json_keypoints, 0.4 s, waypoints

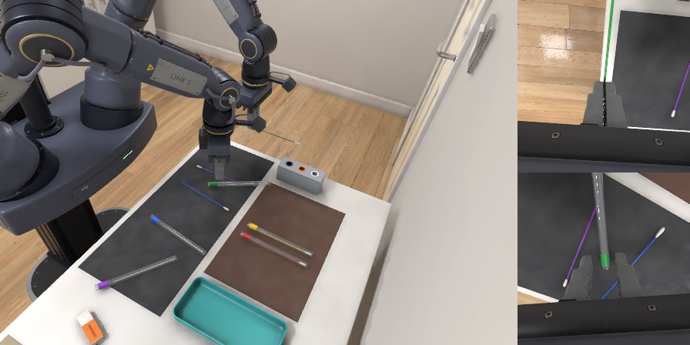R 421 118 57, 0 0 -100, 52 -85 0, 26. L 418 286 88, 0 0 -100, 0 -100 0, 1. Camera 753 -396 651, -29 65 -70, 88 46 6
{"right": {"points": [421.0, 118.3, 176.7, 408.9, 137.4, 56.7, 432.7, 98.3, 56.8]}, "left": {"points": [418.5, 286.4, 207.8, 418.3, 275.7, 87.8, 418.3, 296.9, 87.8]}}

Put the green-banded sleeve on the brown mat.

{"right": {"points": [420.8, 118.0, 135.4, 408.6, 137.1, 15.4, 432.5, 98.1, 15.4]}, "left": {"points": [418.5, 286.4, 207.5, 418.3, 276.2, 87.5, 418.3, 296.4, 87.5]}}
